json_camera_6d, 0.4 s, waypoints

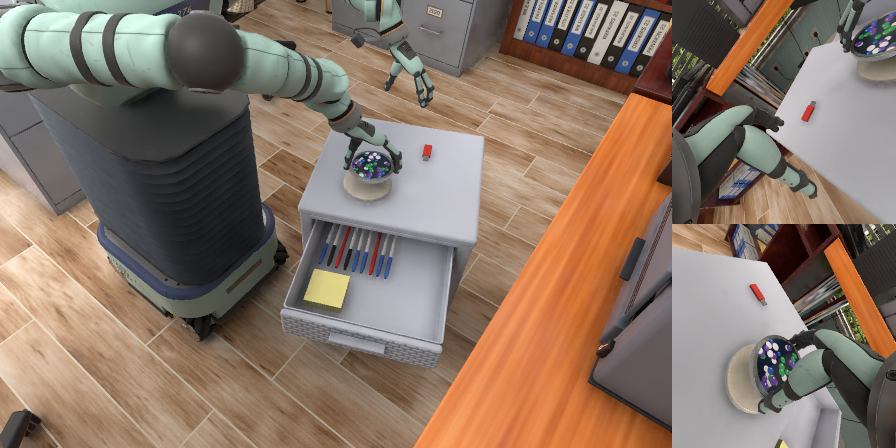R 63 -120 931, -6 70 71, 100 9 0, 81, tips 8 -1 105, 18 99 98, 3 99 100. L 158 -294 1035, -1 65 76, -79 -47 39, 81, tips 13 10 103, 18 -89 104, 3 -90 105. Camera 1260, 0 -65 -76
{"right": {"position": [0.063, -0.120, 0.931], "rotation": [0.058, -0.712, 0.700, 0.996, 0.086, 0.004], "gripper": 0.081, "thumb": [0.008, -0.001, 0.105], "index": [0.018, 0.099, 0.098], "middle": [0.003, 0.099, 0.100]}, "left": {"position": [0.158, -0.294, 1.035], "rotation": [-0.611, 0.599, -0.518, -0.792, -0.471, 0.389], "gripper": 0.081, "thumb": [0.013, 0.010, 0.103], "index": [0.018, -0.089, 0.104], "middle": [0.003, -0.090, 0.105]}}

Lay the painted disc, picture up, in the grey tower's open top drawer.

{"right": {"position": [0.091, -0.001, 0.830], "rotation": [0.088, -0.708, 0.701, 0.994, 0.106, -0.018], "gripper": 0.073, "thumb": [0.009, 0.004, 0.106], "index": [0.018, 0.097, 0.100], "middle": [0.003, 0.098, 0.101]}, "left": {"position": [0.159, -0.294, 1.035], "rotation": [-0.611, 0.599, -0.518, -0.792, -0.471, 0.389], "gripper": 0.081, "thumb": [0.013, 0.010, 0.103], "index": [0.018, -0.089, 0.104], "middle": [0.003, -0.090, 0.105]}}
